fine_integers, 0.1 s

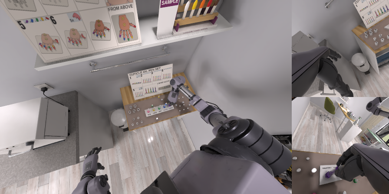R 297 -420 122, 0 0 -100, -54 84 0, 11, tips 15 33 124, 22 59 125, 5 59 126, -11 40 65, -27 37 58. L 300 260 230, 0 0 -100, -97 26 0, 96, tips 15 12 123, 26 -105 124, 5 -106 125, -16 -106 122, -40 -102 103. Base. Camera 206 -37 960, 31 -25 -92, -63 -78 0
29717,-42044,12232,-8873,30125,51,1114,1527,3334,12446,2154,5946,12532,500,5948,12606,-1134,4020,6467,-2703,3743,5821,30016,25977,22950,19146,-24889,10,9600,1502,1201,12308,2592,-10544,12443,500,-10620,12530,-1612,-10635,12168,-3973,-10203,10318,0,0,0

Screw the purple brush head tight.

29726,-42047,12245,-8214,30311,50,0,1611,4555,12066,2152,5528,12351,500,5148,12306,-1134,4020,6167,-2703,3743,5521,30022,25977,22957,19146,-24891,10,9600,1500,1194,12310,2592,-10540,12445,500,-10616,12531,-1612,-10633,12168,-3972,-10201,10319,-6,-4,-1
